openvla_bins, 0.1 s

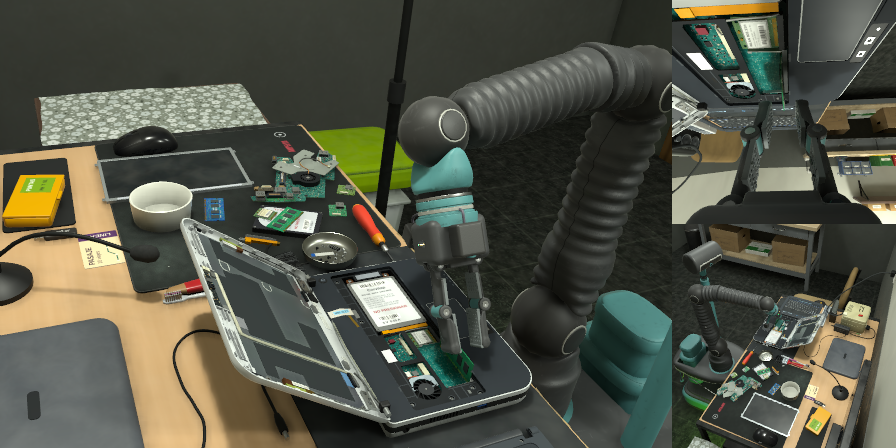R 144 126 775, 15 99 -1, 93 -13 35, 24. Camera 575, 8 -84 -53

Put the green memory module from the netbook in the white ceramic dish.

128 131 129 128 128 128 64
